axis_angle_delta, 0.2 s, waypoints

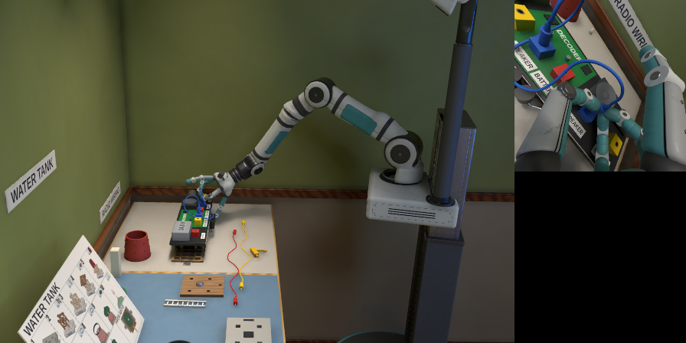R 809 -9 101, 75 43 -51, 43 -89 -12, 9, tips 0 -13 131, 90 -29 145, 8 9 131, -4 12 131, -96 -31 143. Base. Camera 165 1856 902, 21 -92 -33, -97 -23 3

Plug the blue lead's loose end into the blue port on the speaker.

position: -0.1 -0.1 -1.0; rotation: 0.70 0.71 0.00 0.7; gripper: 0.0; thumb: 0.0 2.0 -1.8; index: 0.0 0.0 0.0; middle: -1.2 -1.4 -1.4; ring: 0.5 -1.9 -1.6; little: 0.0 0.0 0.0
base: 0.0 0.0 0.0
